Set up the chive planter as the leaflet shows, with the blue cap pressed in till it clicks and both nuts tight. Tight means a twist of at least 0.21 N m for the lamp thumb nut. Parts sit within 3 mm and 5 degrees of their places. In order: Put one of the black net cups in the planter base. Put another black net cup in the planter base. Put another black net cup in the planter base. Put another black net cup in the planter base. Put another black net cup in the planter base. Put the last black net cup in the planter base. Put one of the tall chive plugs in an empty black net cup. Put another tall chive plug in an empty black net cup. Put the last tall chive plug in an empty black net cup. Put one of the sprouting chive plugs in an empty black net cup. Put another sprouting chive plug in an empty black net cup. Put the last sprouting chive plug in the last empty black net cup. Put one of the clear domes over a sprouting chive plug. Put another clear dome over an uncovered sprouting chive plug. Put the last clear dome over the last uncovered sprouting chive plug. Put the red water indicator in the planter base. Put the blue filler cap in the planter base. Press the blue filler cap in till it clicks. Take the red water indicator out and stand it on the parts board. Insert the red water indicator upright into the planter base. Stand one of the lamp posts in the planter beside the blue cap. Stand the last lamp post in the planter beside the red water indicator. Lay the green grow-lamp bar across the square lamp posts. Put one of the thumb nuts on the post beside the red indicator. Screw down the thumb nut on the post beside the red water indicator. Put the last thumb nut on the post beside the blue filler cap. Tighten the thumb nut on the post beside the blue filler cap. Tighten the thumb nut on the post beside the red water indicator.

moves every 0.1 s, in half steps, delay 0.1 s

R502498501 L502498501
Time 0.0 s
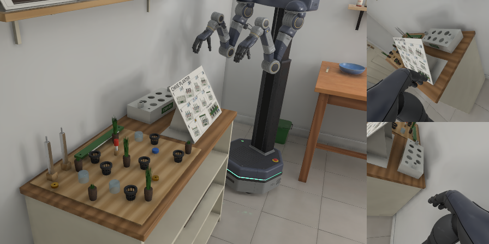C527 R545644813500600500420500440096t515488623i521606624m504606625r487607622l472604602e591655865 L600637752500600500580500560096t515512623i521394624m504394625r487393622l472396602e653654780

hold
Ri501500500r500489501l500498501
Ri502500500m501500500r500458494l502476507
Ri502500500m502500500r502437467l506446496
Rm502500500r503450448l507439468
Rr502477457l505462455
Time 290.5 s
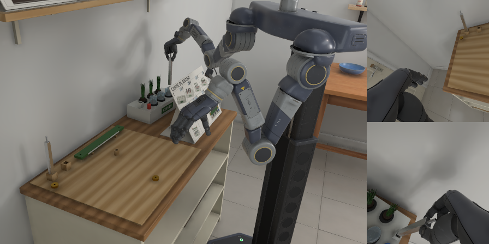C527 R491638735500600500413500550005t515532624i516558625m507545562r490542556l478541551e549614660 L516626485500600500594500535096t515512623i521394624m504394625r487393622l472396602e574643496

R506512496500504500500
R505514498e510508497
R504512500
R504510500
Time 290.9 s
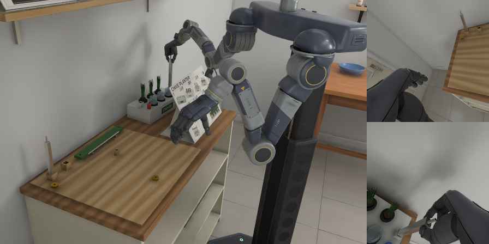C527 R492641735500600500414500552005t515532624i516558625m507545562r490542556l478541551e550615660 L516626485500600500594500535096t515512623i521394624m504394625r487393622l472396602e574643496

R503508497
R501504496
hold
R503504499
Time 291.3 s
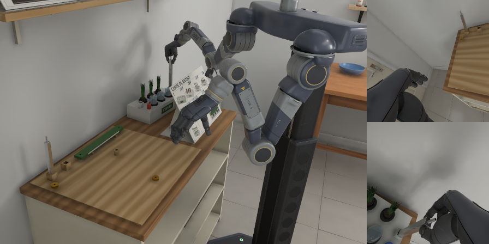C527 R492642734500600501414500552004t515532624i516558625m507545562r490542556l478541551e550616659 L516626484500600500594500535096t515512623i521394624m504394625r487393622l472396602e574643496

hold
R503500499
R503486499
R503470499
R503472499
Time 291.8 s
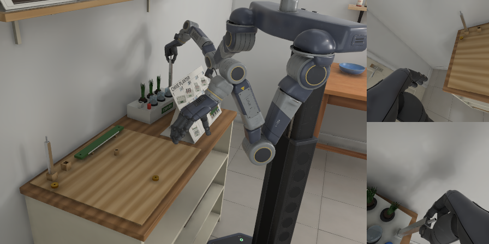C527 R492639735500600500414500552005t515532624i516558625m507545562r490542556l478541551e550614660 L515626485500600500594500535096t515512623i521394624m504394625r487393622l472396602e574643496

R503486497
hold
hold
R504506500500502500500
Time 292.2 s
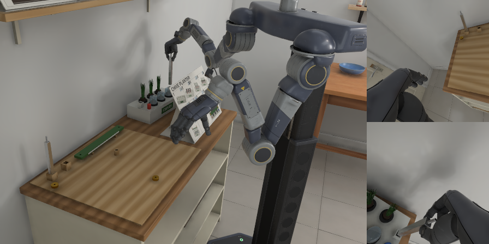C527 R492638735500600500414500552005t515532624i516558625m507545562r490542556l478541551e550614660 L516626485500600500594500535096t515512623i521394624m504394625r487393622l472396602e574643496

R504514500500504500500
R505516498
R503512497502502501500
R503508499
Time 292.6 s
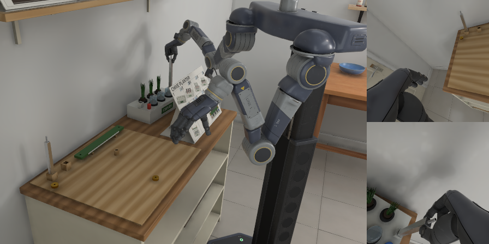C527 R492641735500600501416500553005t515532624i516558625m507545562r490542556l478541551e550616659 L516626485500600500594500535096t515512623i521394624m504394625r487393622l472396602e574643496

R503508499
hold
hold
Rt502515495i502487496r500501499l500501500
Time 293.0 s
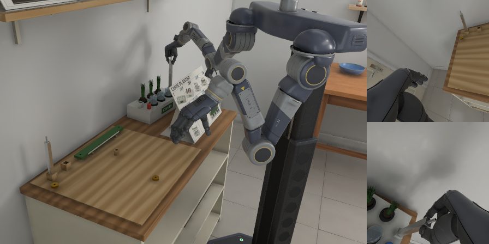C527 R492643735500600501416500554005t515532624i516558626m507545562r490542556l478541551e550617659 L516626485500600500594500535096t515512623i521394624m504394625r487393622l472396602e574643496

hold
R504500500
R505508498
R503518497
R503522499
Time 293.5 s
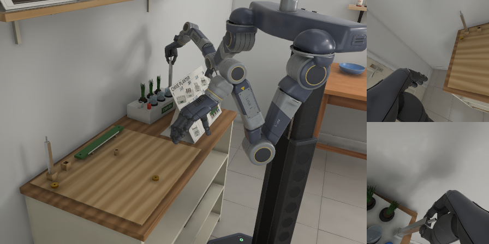C527 R492644735500600501416499554004t515533624i516558626m507545562r490543556l478542551e550618658 L516626485500600500594500535096t515512623i521394624m504394625r487393622l472396602e574643496

R503522499
R503512499
hold
hold
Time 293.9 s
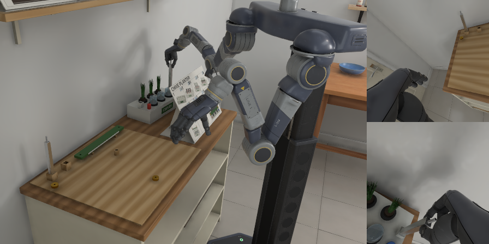C527 R492648735500600501416499554004t515533624i516558626m507545562r490543556l478542551e550618657 L516626485500600500594500535096t515512623i521394624m504394625r487393622l472396602e574643496

Rt502511497i502489497
R503496497t501504499i501496499
R503494497t500499500i500501500
R503492499t500498500i500502500
R504480500t500497500i499503500
R503466499t500496500i499504500
